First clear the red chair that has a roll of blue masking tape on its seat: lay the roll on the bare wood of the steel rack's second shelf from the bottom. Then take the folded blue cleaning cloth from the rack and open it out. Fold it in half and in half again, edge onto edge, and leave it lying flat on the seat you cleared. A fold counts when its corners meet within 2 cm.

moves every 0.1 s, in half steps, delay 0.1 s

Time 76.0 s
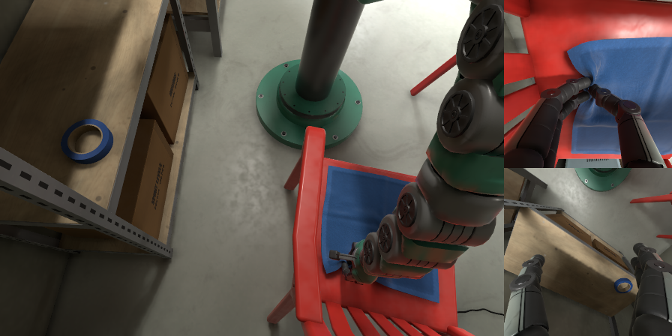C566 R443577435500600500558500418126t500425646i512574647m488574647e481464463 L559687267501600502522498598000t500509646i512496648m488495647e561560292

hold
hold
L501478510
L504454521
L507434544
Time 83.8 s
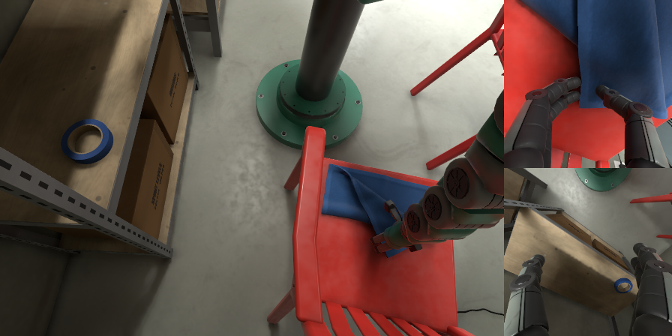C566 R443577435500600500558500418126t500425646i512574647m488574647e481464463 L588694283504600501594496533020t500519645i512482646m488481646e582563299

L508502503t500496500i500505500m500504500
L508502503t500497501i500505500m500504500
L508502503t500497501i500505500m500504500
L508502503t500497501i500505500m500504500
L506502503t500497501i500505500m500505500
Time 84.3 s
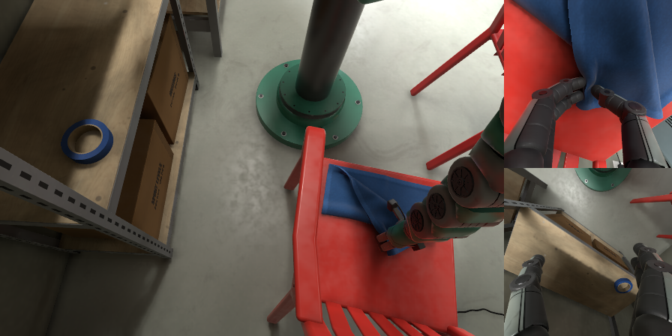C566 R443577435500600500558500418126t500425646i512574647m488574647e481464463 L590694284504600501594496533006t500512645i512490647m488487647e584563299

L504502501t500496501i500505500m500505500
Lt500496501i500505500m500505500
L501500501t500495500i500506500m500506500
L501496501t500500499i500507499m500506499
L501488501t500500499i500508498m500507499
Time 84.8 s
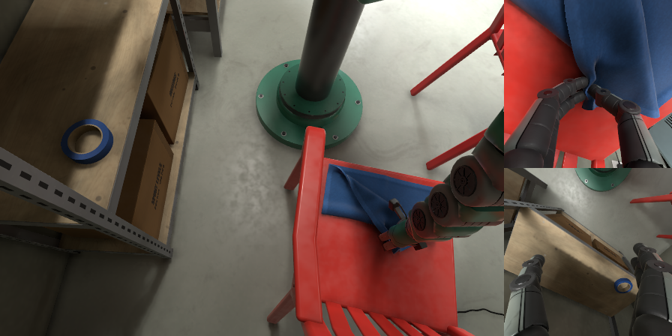C566 R443577435500600500558500418126t500425646i512574647m488574647e481464463 L590693284504600501594496533000t500509647i512492648m488491648e585562300

L503480503i500507498m500507499
L503476503m500506499
L503476506t500494497i500506497m500504498
L503480506t500484493i500513494m500510495
L501486504t500476488i500519490m500516491
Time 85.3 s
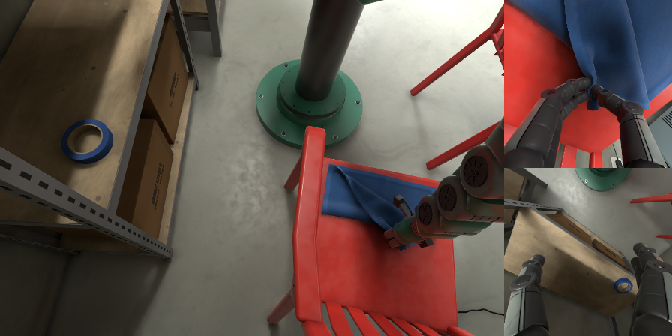C566 R443577435500600500558500418126t500425646i512574647m488574647e481464463 L591688285504600501594496534000t500512646i512496648m488495647e587558301

Lt500474486i500520489m500518490
hold
hold
hold
L509480508506492497500
L520458520510482496500e518462501
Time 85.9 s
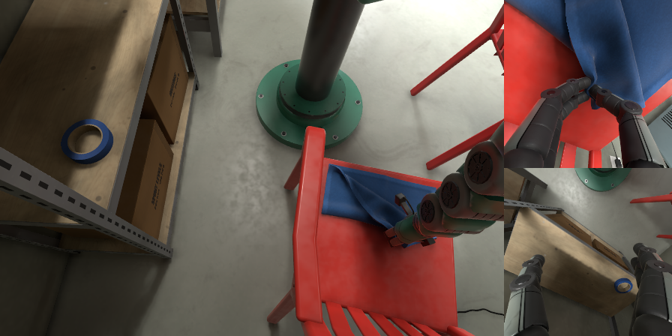C566 R443577435500600500558500418126t500425646i512574647m488574647e481464463 L591687285504600501594496533000t500510646i512496647m488496647e588556302

L537448539514464491500
L554452556517448489500
L561468561513438487500i500520489
L567488566507434487500
L568510568497434492500
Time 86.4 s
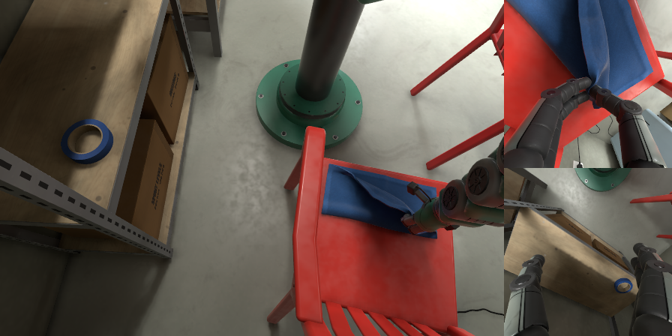C566 R443577435500600500558500418126t500425646i512574647m488574647e481464463 L603676298509599514573484566000t500509646i512496647m488496647e599547307

L567526569490436496500
L560544565483442503500e605534576
L551554556477448506500e601546577
L535554538479464507500e577546562
L518546524484478507500t500477487e544540541
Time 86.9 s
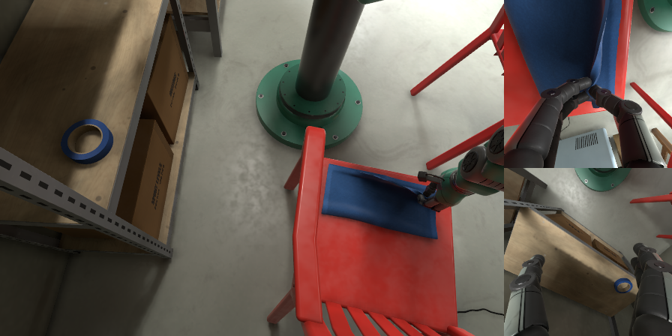C566 R443577435500600500558500418126t500425646i512574647m488574647e481464463 L617684312504600507535492593000t500509646i512497647m488496647e620553321

L509526511e520524520
L503510506e507510510
Le501500501
hold
L501500499
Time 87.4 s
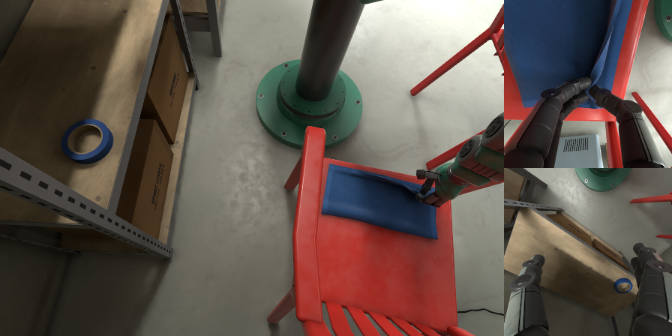C566 R443577435500600500558500418126t500425646i512574647m488574647e481464463 L619691315501600500526500597000t500509646i512497647m488496647e625559326

hold
hold
L500500500
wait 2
L507500501
L514500503
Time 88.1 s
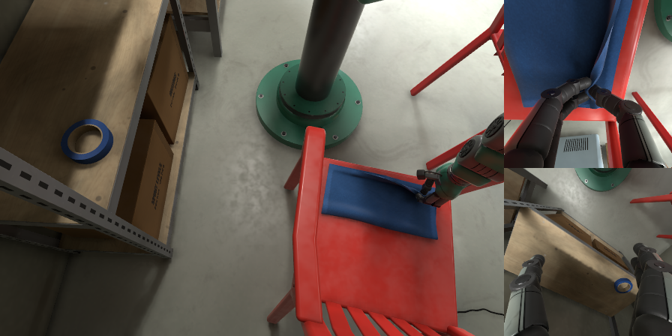C566 R443577435500600500558500418126t500425646i512574647m488574647e481464463 L619691315501600500526500597000t500509646i512497647m488496647e625559326

L511500503
L504500501
hold
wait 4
L500498503t500478488i500518490m500516491
L501496504t500494496i500501497m500500498
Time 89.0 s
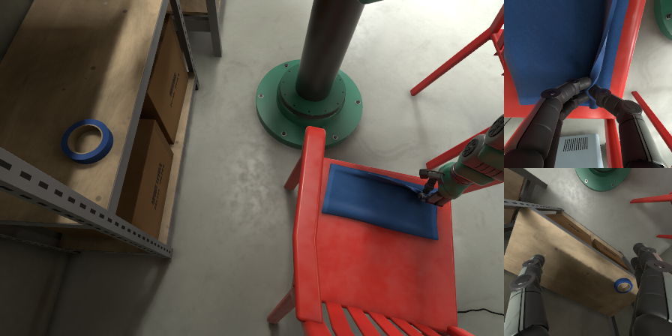C566 R443577435500600500558500418126t500425646i512574647m488574647e481464463 L621690316501600500526500597000t500509646i512497647m488496647e627559326

L501496507t500524502i500478502m500471502
L503496508t500538502i500453500m500455501e513496507
L504496516t500544500i500454500
L507494521t500528498i500470498m500474498
L509488528t500513498i500486498m500487498e527494538
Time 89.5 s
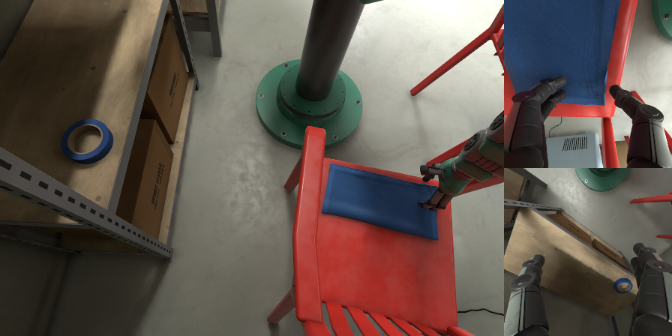C566 R443577435500600500558500418126t500425646i512574647m488574647e481464463 L621689318500600500526500597074t500547647i512455648m488456648e629558329

L507478533i500495499m500494499e534486545
L497454525e540468548
L482426516e537446542
L465400513501500501500e527420521
L446384511501496504500e509402506
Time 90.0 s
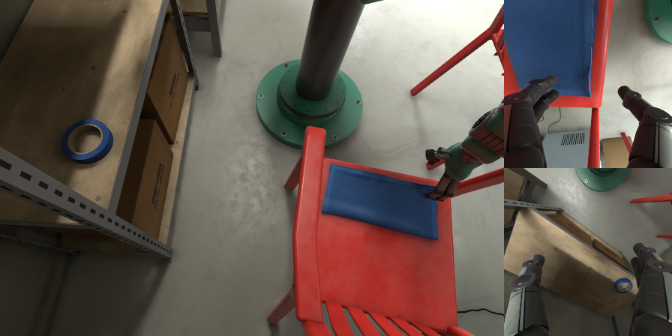C566 R443577435500600500558500418126t500425646i512574647m488574647e481464463 L619675324501600499526501597090t500554646i512447647m488448647e639548343

L428388502503488508500e487404499
L412400486501478516500e469410483
L395420466501464524500e459430473
L391438451503454531500e457450469
L390448441502450533500e460464469
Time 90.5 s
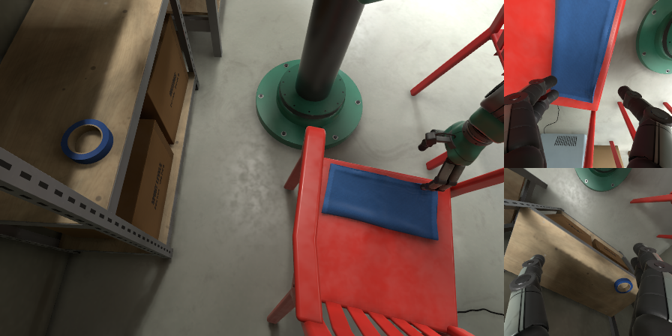C566 R444577435500600500558500418126t500425646i512574647m488574647e481464463 L596651318486599498502502600090t500554646i512447647m488448647e632528339

L395452441500452531500e465474476
L418464455499462524500e479486490
L442476468499474518500e487492493
L466488483499486513500e491494492
L484494493
